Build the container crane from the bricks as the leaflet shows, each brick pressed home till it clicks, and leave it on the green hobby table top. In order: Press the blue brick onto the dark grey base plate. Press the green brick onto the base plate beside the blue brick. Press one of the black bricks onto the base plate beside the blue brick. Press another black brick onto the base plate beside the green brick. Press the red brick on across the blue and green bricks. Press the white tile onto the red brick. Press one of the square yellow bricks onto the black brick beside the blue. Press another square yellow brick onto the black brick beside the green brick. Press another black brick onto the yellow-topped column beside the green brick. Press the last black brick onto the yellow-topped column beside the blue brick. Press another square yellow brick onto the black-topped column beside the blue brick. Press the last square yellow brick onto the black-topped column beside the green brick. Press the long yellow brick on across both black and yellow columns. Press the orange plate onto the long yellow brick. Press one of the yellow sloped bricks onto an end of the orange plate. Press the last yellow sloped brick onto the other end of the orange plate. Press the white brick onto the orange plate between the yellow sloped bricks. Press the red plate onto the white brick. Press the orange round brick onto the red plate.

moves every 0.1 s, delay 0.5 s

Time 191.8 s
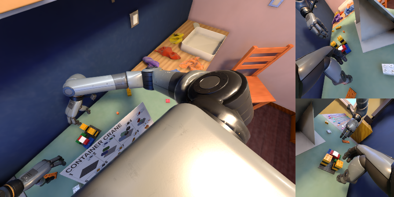C559 R411648313501600502442502418056t517511624i527583625m506583625r487540566e513591333 L386662243500600500461500408050t517487624i527420625m506420624r487460566e402564154

R533507544500511500500
R533507544500511500500
R532506544500512500500
R532506544501512500500e524492502
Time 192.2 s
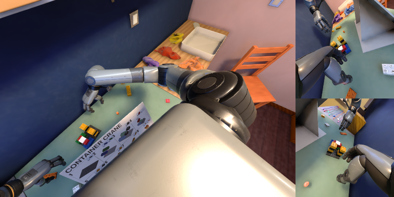C559 R425650332500600502429501430056t517511624i527583625m506583625r487540566e529592337 L386662243500600500461500408050t517487624i527420625m506420624r487460566e402564154

R533507543501511500500e522492502
R533509543501511500500e518495500
R531512542500512500500e514498499
R526517536500512501500
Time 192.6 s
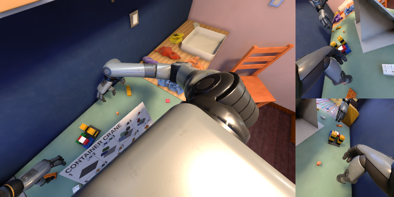C559 R439653351500600501418501443056t517511624i527583625m506583625r487540566e542590338 L386662243500600500461500408050t517487624i527420625m506420624r487460566e402564154

R520523527501511500500
R511525514501509500500
R503524504501507500500
R500520500500504500500
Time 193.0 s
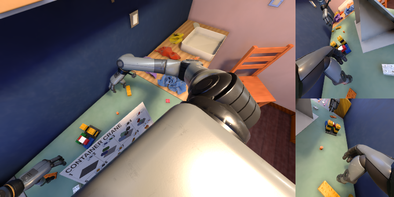C559 R453657370500600502409501458056t517511624i527583625m506583625r487540566e550588338 L386662243500600500461500408050t517487624i527420625m506420624r487460566e402564154

R500514499
R499508500
R500505500
L500500500
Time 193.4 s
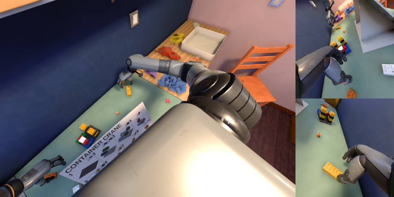C559 R460666379499600502404500472056t517511624i527583625m506583625r487540566e550591336 L386662243500600500461500408050t517487624i527420625m506420624r487460566e402564154

hold
hold
hold
hold
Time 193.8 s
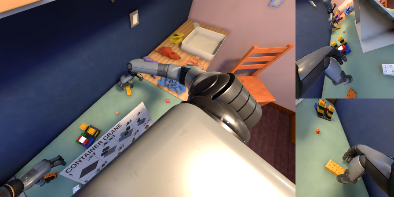C559 R460672379499600502403500474056t517511624i527583625m506583625r487540566e548593335 L386662243500600500461500408050t517487624i527420625m506420624r487460566e402564154

R501509499500501500500t500505500i500495500m500495500
R502517499
R501518499500501500500i500495500m500495500
R500512500t500504500i500495500m500495500
R500508500t500504500i500495500m500495500
R500504500t500504500i500495500m500495500
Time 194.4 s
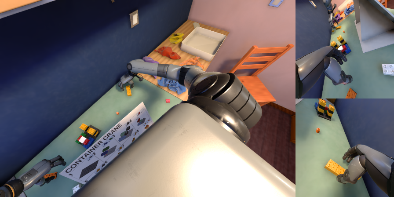C559 R460672379499600502403500474055t517511624i527582625m506583625r487540566e548593335 L386662243500600500461500408050t517487624i527420625m506420624r487460566e402564154

Rt500504500i500495500m500495500
R500500500t500505500i500495500m500495500
Rt500505500i500495500m500495500
Rt500505500i500495500m500495500
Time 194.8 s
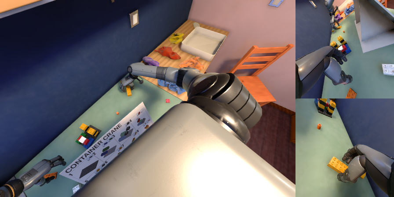C559 R461679379499600502403500475042t517516624i526575625m506575625r487540566e546596334 L386662243500600500461500408050t517487624i527420625m506420624r487460566e402564154

R500497500t500500499i500495500m500499500
R500493500t500504499i500499499m500498499
R501489500t501509498i500498499m500497498r500500498
R501488500t501513498i500497499m500496498r500500497
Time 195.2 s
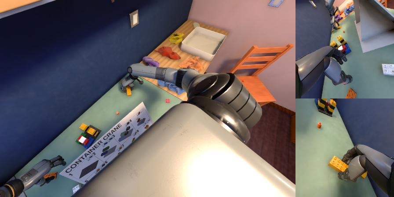C559 R461679379499600502403500475031t517522624i526569625m506569625r487540566e545596334 L386662243500600500461500408050t517487624i527420625m506420624r487460566e402564154

R500492499i500496499r500500497
Ri500495499m500495499r500500497
Rr500500497
Rr500500497
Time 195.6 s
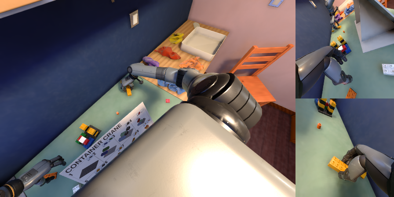C559 R461677379499600502403500475029t517522624i525567625m506567625r487540566e547595334 L386662243500600500461500408050t517487624i527420625m506420624r487460566e402564154

R500498500
R500490501500497500500r500501497
R499482499500494500500
R494476492500492500500
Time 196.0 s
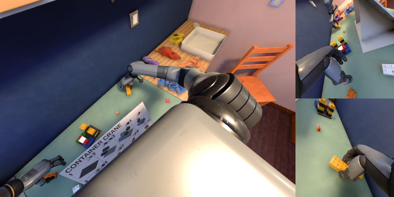C559 R461675379499600502403500475027t517524624i525568625m506568625r487540562e548594334 L386662243500600500461500408050t517487624i527420625m506420624r487460566e402564154

R489474482499490500500r500501498e503489507
R482476471499489500500
R477481462500489500500
R474484459500490500500
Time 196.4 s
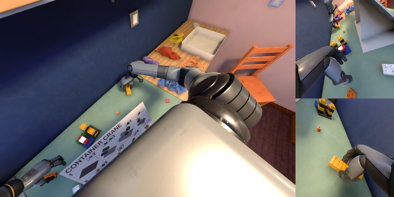C559 R461672379499600502404500472027t517524624i525568625m506568625r487541559e549593335 L386662243500600500461500408050t517487624i527420625m506420624r487460566e402564154

R473486458499490500500
R472488457499489500500
R472489457500489500500
R473488457500489500500
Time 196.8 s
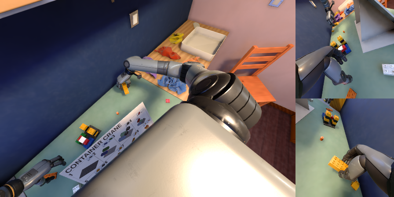C559 R455662370499600502409500459027t517524624i525568625m506568625r487542557e549590337 L386662243500600500461500408050t517487624i527420625m506420624r487460566e402564154

R473489457499489500500
R473489457499489500500
R473488458500489500500
R473488457500489500500
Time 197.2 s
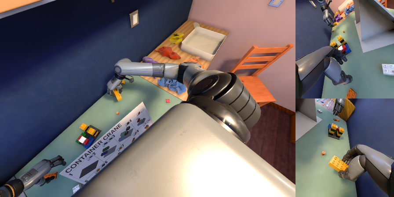C559 R443656352499600502417500445027t517524624i525568625m506568625r487542556e543591337 L386662243500600500461500408050t517487624i527420625m506420624r487460566e402564154

R473488458500490500500
R473489458500490500500e468497496
R473490457499489500500
R473491457499489500500
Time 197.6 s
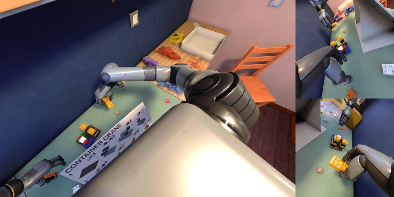C559 R431652333499600501427500432027t517524624i525568625m506568625r487542556e533593336 L386662243500600500461500408050t517487624i527420625m506420624r487460566e402564154

R474495459500489500500
R478503466500490500500
R483512474500490500500
R491518486500492501500
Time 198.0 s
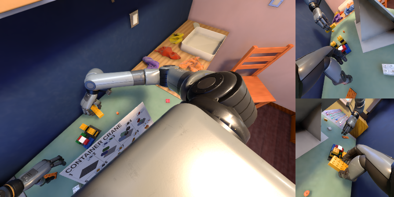C559 R419647315499600502438501421027t517524624i525568625m506568625r487542556e519592334 L386662243500600500461500408050t517487624i527420625m506420624r487460566e402564154

R497520495500494501500
R501518500500496501500
R501513501
R500508500500500500500
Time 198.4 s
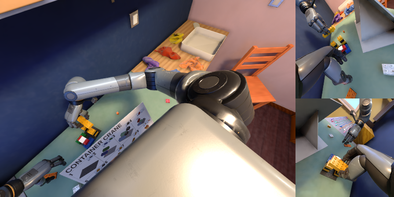C559 R409647299500600501452501412027t517524624i525568625m506568625r487542556e505592328 L386663243500600500461500408050t517487624i527420625m506420624r487460566e403564154

R500505500
R500502500
hold
hold
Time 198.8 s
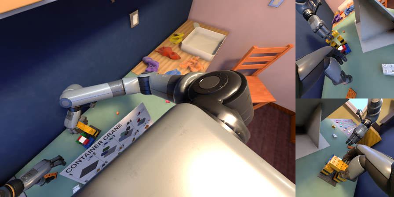C559 R407655296499600501460501409027t517524624i525568625m506568625r487542556e502594325 L386662243500600500461500408050t517487624i527420625m506420624r487460566e402564154

hold
hold
R500502501t501517496i499491498m500491497r500501501
R500505501500501501500t502526492i499486496m500486495
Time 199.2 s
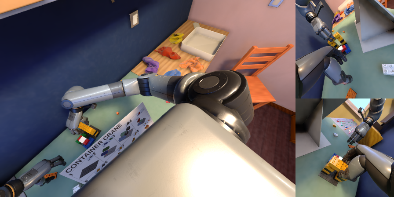C559 R407657296499600501459501409027t517524624i525568625m506568625r487542556e502594324 L386662243500600500461500408050t517487624i527420625m506420624r487460566e402564154

R500506500t502528491i499486496m500486494
R500505500t503529491i499485496m500485494
Rr500500499
R501502500
hold
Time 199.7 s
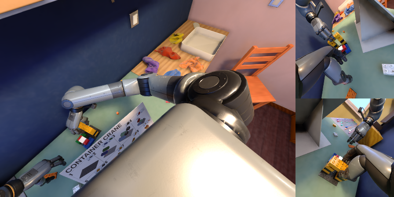C559 R407657297499600501459501409026t517524624i525567625m506567625r486543557e502594324 L386663243500600500461500408050t517487624i527420625m506420624r487460566e402564154

hold
R501499500500501500500
R501497499
R501498499500501500500
R500500500
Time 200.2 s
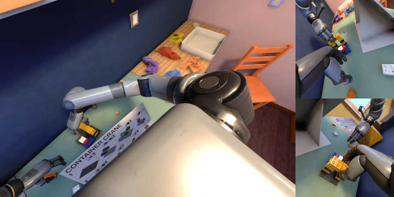C559 R407658297498600501459500409025t516524624i525566625m506566624r486543556e502595324 L386662243500600500461500408050t517487624i527420625m506420624r487460566e402564154

R500503500
R500504500
hold
hold
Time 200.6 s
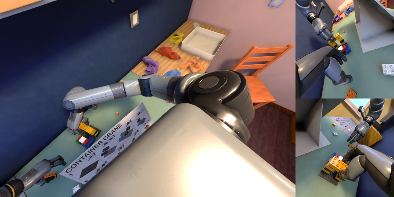C559 R407658296498600501457500410026t516524624i525566625m506566624r486543556e503595324 L386662243500600500461500408050t517487624i527420625m506420624r487460566e402564154

hold
R500505500
R500508500t504530490i499486495
R501510500
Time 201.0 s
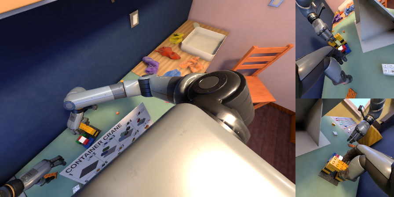C559 R407659297498600501457500410026t516524624i525566625m506566624r486543556e503595324 L386662243500600500461500408050t517487624i527420625m506420624r487460566e402564154

R501512500
R501514500
R501513500
R501512500
L499500500
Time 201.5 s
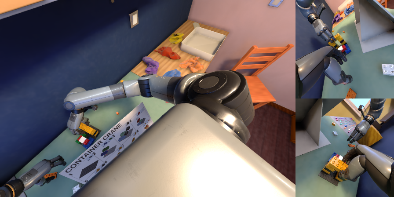C559 R406659297498600501457500410025t516524624i525566624m506566624r486543556e502595324 L386662243499600500461500408050t517487624i527420625m506420624r487460566e402565154

R500506500
R500502500
R501499501 L499501501
R501496501
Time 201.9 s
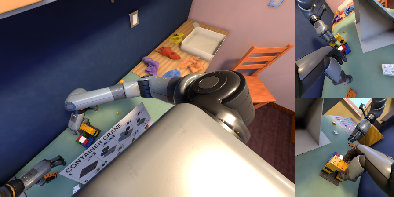C559 R406661297498600501457500410025t516524624i525565624m506566624r486543556e502596323 L386662243499600500461500408050t517487624i527420625m506420624r487460566e402565154

hold
R500497500
hold
hold
L500500500
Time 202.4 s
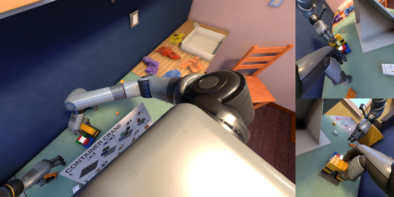C559 R408661296498600501457501410025t516524624i525566624m506566624r486543556e503596323 L386663243500600500461500408050t517487624i527420625m506420624r487460566e403564154

hold
Lt500503501i501496501m500504499
Lt500511501i501488502m500517489
Lt500519500i502483501m500530472
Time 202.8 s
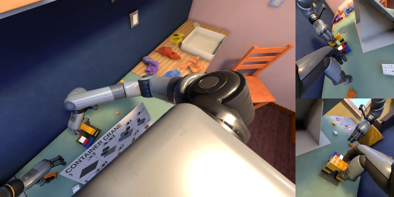C559 R407660296498600501457501410025t516524624i525566624m506566624r486543556e503596323 L386662243500600500461500408050t517487624i527420625m506420624r487460566e402564154

Lt500520498i502481498m500529460
Lt500515497i501487497m500515467
Lm500505481
Lm500501492
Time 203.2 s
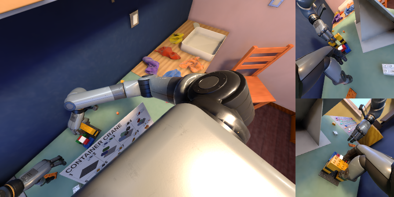C559 R407660296498600501457501410025t516524624i525566624m506566624r486543556e503596323 L386662243500600500461500408054t517491624i527415626m506428621r487460566e402564154

Lm500501496
hold
hold
hold
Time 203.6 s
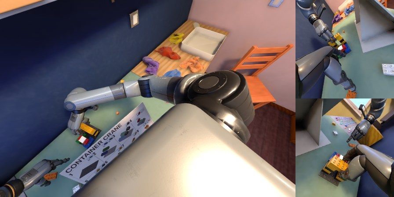C559 R407660296498600501457501410025t516524624i525566624m506566624r486543556e503596323 L386662243500600500461500408070t517511622i529396624m506455579r487460566e402564154

hold
R500501500t502519495i499492498m500491497 L497497502500496500500t500489502i499509502
R500502500t500503500i500499500m500498500 L492495505500491500500t500484501i498515501
Rt500499500i500501500m500501500 L485498509500488500500t500484496i499515498
R501498500t500499500i500501500m500501500 L479503512500486500500t500487491i499511494
R500492500t500499500i500502500m500502500 L473507514500484500500t500488485i499510487
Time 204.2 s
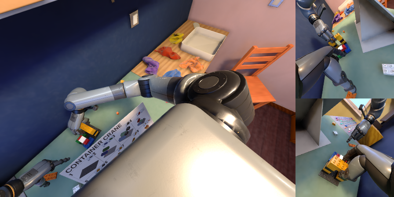C559 R407660296498600501457501410025t516524624i525566624m506566624r486543556e503596323 L386662243500600500461500408071t517513622i529395624m506456575r487460566e402564154

R500487500t500498500i500502500m500502500 L469511513500483500500t500490489i499510488
R500483500t501494500i501507500m500507500r500499503 L467513504501483501500t501496500i500505499m500500499
R501481500t501491499i501511500m500511500r500499505 L468514491501483501500t500500498i500500498m500500501
R502477501t501494500r500499505 L475513477500483501500t500500499i500500499m500500501
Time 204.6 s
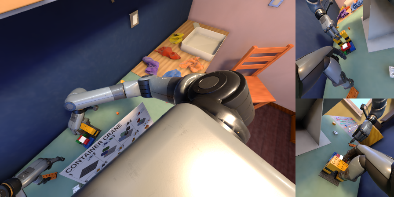C559 R407660296498600501457500410030t516521624i525567625m506568625r486543556e503596323 L380662246500600500477500403042t517493619i527413622m506456575r487460566e402566155

R506475506r500499505e506490513 L482512469500483500500t500493497i499507496m500500498r500500498
R515483519i500502500r500499505 L488510469500484500500t500500498i500500497m500500499r500500501
R525495533r500499504 L491509474500485501500t500499500i500500499r500500501
R531505540500500499500t500501500 L494510482500487501500t500502499i500498498m500500501
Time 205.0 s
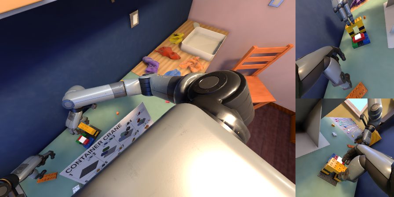C559 R407653296498600501457500410042t516516624i526575625m506575625r487542559e504594325 L366667248500600500502500400030t517485611i527422614m506456575r487460566e402573157

R532509543 L497512489500489501500i500500499
R531510543 L499513495
R531511541 L500512498499498500500
R531511540 L499509500
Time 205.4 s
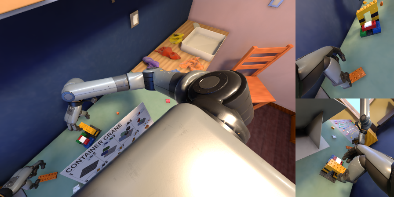C559 R413646304498600502457501410050t517513624i527580625m506580625r487540565e510592332 L360672236500600500526500403026t517483608i527424610m506456574r487460567e407573153

R530512539501500500500 L500505500500500500500
R524516533
R517520523
R509521512
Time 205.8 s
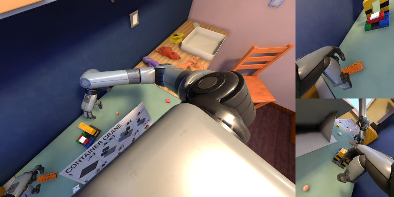C559 R427650322499600501457501410050t517513624i527580625m506580625r487540566e522591336 L359677233500600500535500407027t517483607i527424609m506456575r487460567e411579151

R502518504 L499501500
R499511500
L500500500
R501500500
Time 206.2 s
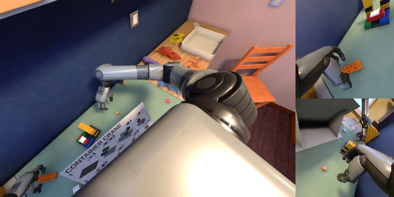C559 R438657336499600502457501410050t517513624i527580625m506580625r487540566e529591337 L359678233500600500536500407027t517483607i527424609m506456575r487460567e411579152

hold
hold
hold
L501508501
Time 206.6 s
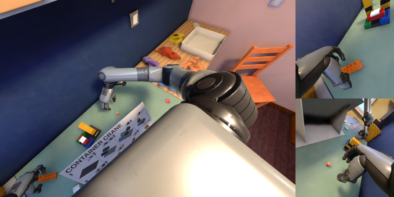C559 R438662337499600502457501410050t517513624i527580625m506580625r487540566e529593336 L359679233500600500536500407027t517483607i527424609m506456575r487460567e411580152

L501516501
L501517501
L500512500
L501508500
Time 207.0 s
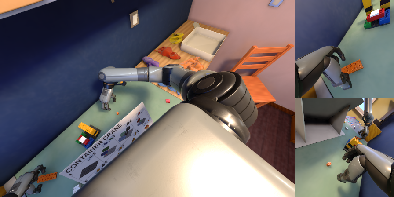C559 R438662337499600502457501410050t517513624i527580625m506580625r487540566e529593336 L359678233500600500535500407027t517483607i527424609m506456575r487460567e411579152

L500505500
hold
hold
hold
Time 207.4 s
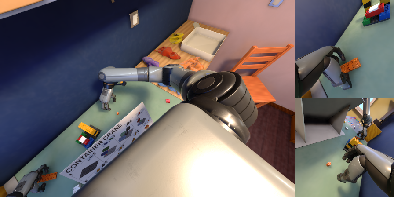C559 R438662337499600502457501410050t517513624i527580625m506580625r487540566e529593336 L359685233500600500536500407027t517483607i527424609m506456575r487460567e411584154

Lt500495500i500505500
hold
Li500505500
Lt500498500i500505500
Lt500498500i500505500
Lt500498500i500505500
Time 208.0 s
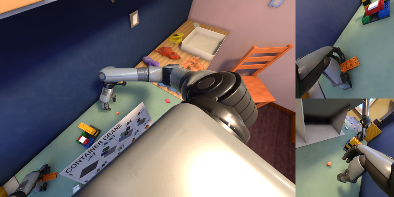C559 R438662337499600502457501410050t517513624i527580625m506580625r487540566e529593336 L359686233500600500535500407027t517483607i527424609m506456575r487460567e411585155

Lt500497500i500505500
Lt500501500i500501500
Lt500499499i500502499m500500499r500500498
Lt501497499i500502498m500500497r500500497
